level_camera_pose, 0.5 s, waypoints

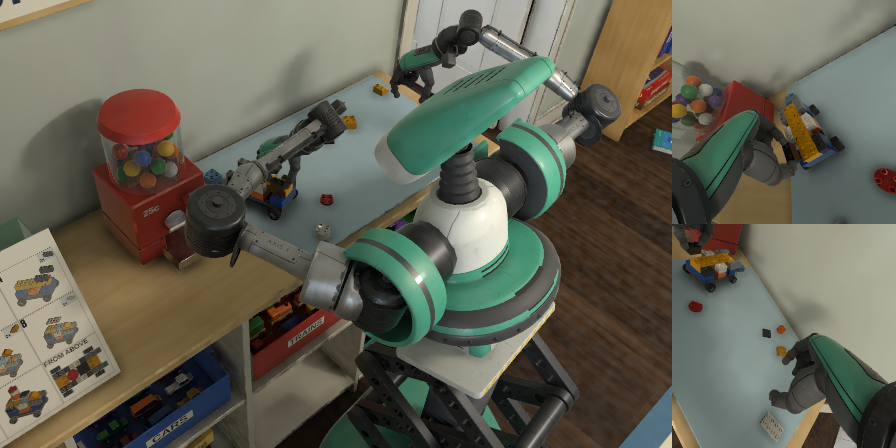R 233 963 1348, 2 100 0, -95 2 33, 28, tips 15 17 124, 15 77 125, 6 43 74, -10 41 66, -21 39 60. L -62 1028 1110, -5 99 -9, 90 0 -43, 16, tips 15 -25 124, 15 -66 125, 7 -45 63, -11 -42 56, -22 -42 51. Base. Camera 1140, 5 72 69, 100 -6 0
R558741587502600500405502533028t500500500i500500500m500500500r500500500l500500500 L485757527495599491590500457016t500500500i500500500m500500500r500500500l500500500 B500500500

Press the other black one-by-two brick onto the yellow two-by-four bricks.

L484760526495599491590500456001t501482495i503517495m500501501l501500500
